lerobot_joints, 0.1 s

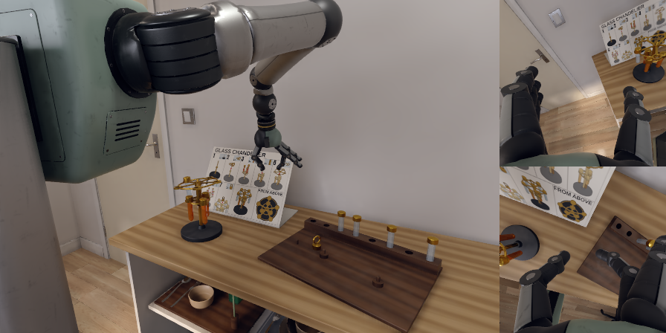R joints 108 34 -124 92 -58 1 -133, 637 -233 1066, 25 -1 -97, 17 -98 6, 40, tips 0 -29 145, 23 102 129, 0 28 147, -23 102 129. L joints -31 32 66 142 -68 -4 135, 424 411 1217, 89 -24 -38, -40 -81 -43, 126, tips 0 76 145, 23 -74 147, 0 -74 147, -23 -74 147. Torso joints 881. Base. Camera -352 -468 1345, 92 29 -26, 29 -96 -3
{"right_j1.pos": 107.7, "right_j2.pos": 34.3, "right_j3.pos": -123.8, "right_j4.pos": 91.8, "right_j5.pos": -58.3, "right_j6.pos": 1.0, "right_j7.pos": -133.0, "right_grip.pos": 32, "right_thumb_x.pos": 0.0, "right_thumb_y.pos": -29.4, "right_thumb_z.pos": 145.1, "right_index_x.pos": 23.0, "right_index_y.pos": 102.4, "right_index_z.pos": 129.4, "right_middle_x.pos": 0.0, "right_middle_y.pos": 28.1, "right_middle_z.pos": 146.5, "right_ring_x.pos": -23.0, "right_ring_y.pos": 102.2, "right_ring_z.pos": 129.5, "left_j1.pos": -31.4, "left_j2.pos": 31.9, "left_j3.pos": 65.6, "left_j4.pos": 141.9, "left_j5.pos": -68.4, "left_j6.pos": -4.1, "left_j7.pos": 135.1, "left_grip.pos": 100, "left_thumb_x.pos": 0.0, "left_thumb_y.pos": 75.7, "left_thumb_z.pos": 144.9, "left_index_x.pos": 23.0, "left_index_y.pos": -74.1, "left_index_z.pos": 146.5, "left_middle_x.pos": 0.0, "left_middle_y.pos": -74.1, "left_middle_z.pos": 146.5, "left_ring_x.pos": -23.0, "left_ring_y.pos": -74.1, "left_ring_z.pos": 146.5, "t1.pos": 880.8, "forward.pos": 0.0, "left.pos": 0.0, "turn_left.pos": 0.0}

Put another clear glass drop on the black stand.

{"right_j1.pos": 107.9, "right_j2.pos": 39.8, "right_j3.pos": -127.5, "right_j4.pos": 91.4, "right_j5.pos": -54.0, "right_j6.pos": 0.5, "right_j7.pos": -138.3, "right_grip.pos": 32, "right_thumb_x.pos": 0.0, "right_thumb_y.pos": -29.7, "right_thumb_z.pos": 145.1, "right_index_x.pos": 23.0, "right_index_y.pos": 102.3, "right_index_z.pos": 129.6, "right_middle_x.pos": 0.0, "right_middle_y.pos": 28.2, "right_middle_z.pos": 146.5, "right_ring_x.pos": -23.0, "right_ring_y.pos": 102.0, "right_ring_z.pos": 129.6, "left_j1.pos": -31.4, "left_j2.pos": 31.9, "left_j3.pos": 65.6, "left_j4.pos": 142.0, "left_j5.pos": -68.4, "left_j6.pos": -4.1, "left_j7.pos": 135.2, "left_grip.pos": 100, "left_thumb_x.pos": 0.0, "left_thumb_y.pos": 75.8, "left_thumb_z.pos": 144.9, "left_index_x.pos": 23.0, "left_index_y.pos": -74.1, "left_index_z.pos": 146.5, "left_middle_x.pos": 0.0, "left_middle_y.pos": -74.1, "left_middle_z.pos": 146.5, "left_ring_x.pos": -23.0, "left_ring_y.pos": -74.1, "left_ring_z.pos": 146.5, "t1.pos": 880.7, "forward.pos": 0.1, "left.pos": -0.1, "turn_left.pos": 0.0}
